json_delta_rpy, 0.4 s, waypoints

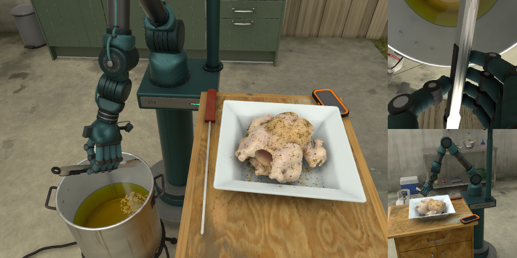R 533 -139 815, 44 -29 -85, 54 84 0, 13, tips 0 -10 139, 35 26 145, 12 23 145, -12 20 145, -35 18 144. Camera 1135 250 1534, -73 -10 -67, -11 99 -3

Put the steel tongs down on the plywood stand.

{"arm": {"position": {"x": -36.5, "y": 41.8, "z": 77.7}, "rotation": {"roll": 1.3, "pitch": 3.7, "yaw": 11.7}, "grip": 0.00, "thumb": {"thumb_x": 0.0, "thumb_y": 12.1, "thumb_z": -3.7}, "index": {"index_x": 0.0, "index_y": -7.0, "index_z": -1.0}, "middle": {"middle_x": 0.0, "middle_y": -9.0, "middle_z": -2.0}, "ring": {"ring_x": 0.0, "ring_y": -9.0, "ring_z": -2.0}, "little": {"little_x": 0.0, "little_y": -9.0, "little_z": -2.0}}}
